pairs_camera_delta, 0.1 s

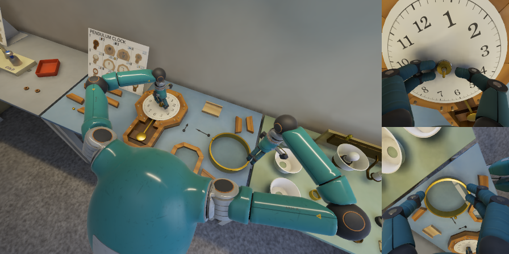R 303 125 803, -8 56 82, -81 44 -38, 80, tips 0 -49 145, 12 48 146, -12 48 146. L -182 -139 1124, -8 56 83, 61 68 -40, 34, tips 0 26 129, 12 -25 131, -12 -25 131. Base. Camera 907, 7 -56 -82

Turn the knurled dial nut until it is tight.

R: grip=-1 thumb thumb_x=+0 thumb_y=+0 thumb_z=+0 index index_x=+0 index_y=+0 index_z=+0 middle middle_x=+0 middle_y=+0 middle_z=+0 | L: position x=+1 y=+2 z=+3 rotation rx=+0.0 ry=+0.0 rz=+0.1 grip=-7 thumb thumb_x=+0 thumb_y=-6 thumb_z=+1 index index_x=+0 index_y=+6 index_z=+0 middle middle_x=+0 middle_y=+5 middle_z=+0 | base forward=+0 left=+0 turn_left=+0.0
